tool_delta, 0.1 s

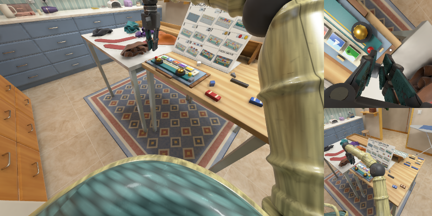R -53 226 684, 1 100 0, -93 1 37, 17. Base. Camera 1135, 0 74 67, 100 0 0

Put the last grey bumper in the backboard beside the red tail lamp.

R519508504499501537483 B500500500
